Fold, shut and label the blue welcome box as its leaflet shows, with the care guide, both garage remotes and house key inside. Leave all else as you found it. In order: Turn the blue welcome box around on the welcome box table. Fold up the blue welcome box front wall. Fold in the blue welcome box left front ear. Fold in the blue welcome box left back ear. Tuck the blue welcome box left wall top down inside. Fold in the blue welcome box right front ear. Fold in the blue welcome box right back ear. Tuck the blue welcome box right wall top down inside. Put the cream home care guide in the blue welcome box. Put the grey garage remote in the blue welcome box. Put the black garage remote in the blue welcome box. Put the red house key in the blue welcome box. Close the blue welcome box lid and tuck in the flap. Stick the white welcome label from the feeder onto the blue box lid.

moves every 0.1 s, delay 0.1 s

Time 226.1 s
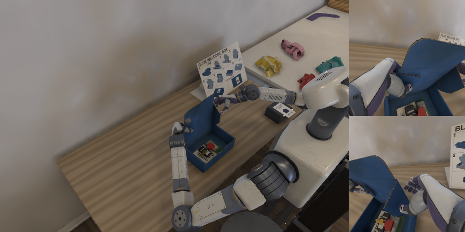C546 R559749499443560445433504574046t515516624i521577625m504577625r488577621l472579609e685723492 L518751466564559550566492425004t514471623i520452625m505451624r487451621l473449608e512742343

R502448516525509502500t500501500 L500501500
R498446513528510502500
R493447507529510502500
R487451500528510502500
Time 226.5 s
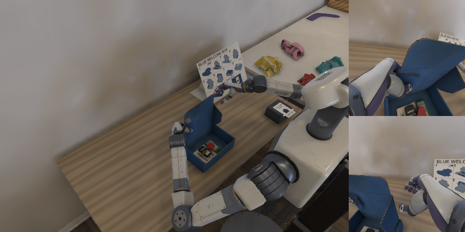C546 R559728507436573478443473578045t515517624i521577625m504577625r488577621l472579609e684721494 L518751466564559550566492425004t514471623i520452625m505451624r487451621l473449608e512742344

R481454493528510502500
R477457487528510502500
R472461480529510502500e444513503
R468466475528510502500e437511500
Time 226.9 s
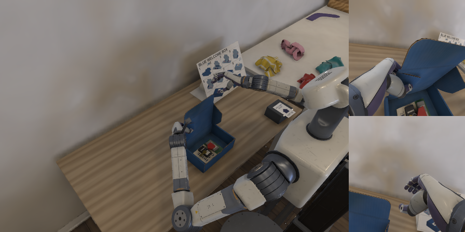C546 R552709505433572517455442568045t515517624i521577625m504577625r488577621l472579609e666726496 L518751466564559550566492425004t514471623i520452625m505451624r487451621l473449608e512742344

R462475469526510502500e432512493
R458485465523509502500e432511486
R455492461521507502500e435509481
R457498461519506501500e442507478
